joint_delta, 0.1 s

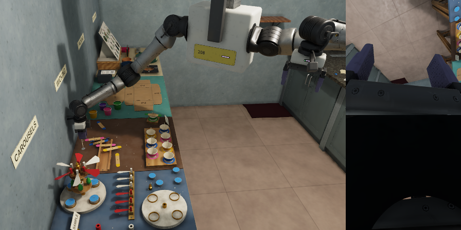R joints 17 37 -2 52 37 -75 34, 435 -587 94, 0 0 -100, -82 -57 0, 19. L joints 147 78 -127 122 109 -100 42, 368 402 627, 0 0 -100, 0 -100 0, 94. Torso joints 597. Base. Camera 1298 408 1000, -76 -39 -53, -47 88 3

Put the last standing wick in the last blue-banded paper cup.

R515490494457495527485500 B500500500
